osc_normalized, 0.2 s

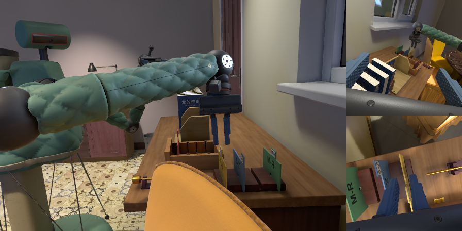R 599 -727 133, -11 -29 -95, -94 34 0, 19. L 620 58 370, 16 -99 -7, -99 -16 3, 110. Base. Camera 312 -1263 337, 27 94 -21, 95 -29 -7

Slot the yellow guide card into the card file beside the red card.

[0.003, -0.007, -0.001, 0.000, 0.000, 0.000, 0.65, 0.000, 0.000, 0.000, 0.000, 0.000, 0.000, -1.00, 0.000, 0.000, 0.000]
